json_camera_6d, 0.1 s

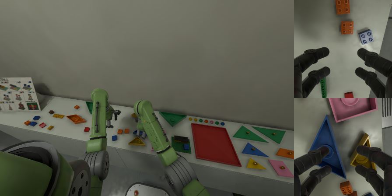R -19 231 676, 0 72 70, -37 65 -67, 43, tips 18 -29 146, 18 30 146, -18 29 146, -18 -29 146. L -248 170 696, 0 72 70, -15 69 -71, 44, tips 18 30 146, 18 -30 146, -18 -30 146, -18 30 146. Base. Camera 722, 0 -72 -70
{"right": {"position": [-0.019, 0.231, 0.676], "rotation": [0.930, 0.256, -0.263, -0.367, 0.650, -0.666], "gripper": 0.043, "thumb": [0.018, -0.029, 0.146], "index": [0.018, 0.030, 0.146], "middle": [-0.018, 0.029, 0.146], "ring": [-0.018, -0.029, 0.146]}, "left": {"position": [-0.248, 0.170, 0.696], "rotation": [0.989, 0.105, -0.108, -0.150, 0.690, -0.708], "gripper": 0.044, "thumb": [0.018, 0.030, 0.146], "index": [0.018, -0.030, 0.146], "middle": [-0.018, -0.030, 0.146], "ring": [-0.018, 0.030, 0.146]}, "base": [0.000, 0.000, 0.000]}

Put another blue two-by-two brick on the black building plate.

{"right": {"position": [-0.020, 0.231, 0.676], "rotation": [0.930, 0.255, -0.263, -0.367, 0.650, -0.666], "gripper": 0.043, "thumb": [0.018, -0.030, 0.146], "index": [0.018, 0.029, 0.146], "middle": [-0.018, 0.028, 0.146], "ring": [-0.018, -0.028, 0.146]}, "left": {"position": [-0.249, 0.170, 0.696], "rotation": [0.989, 0.105, -0.108, -0.150, 0.690, -0.708], "gripper": 0.044, "thumb": [0.018, 0.030, 0.146], "index": [0.018, -0.030, 0.146], "middle": [-0.018, -0.030, 0.146], "ring": [-0.018, 0.030, 0.146]}, "base": [0.000, 0.046, 0.002]}
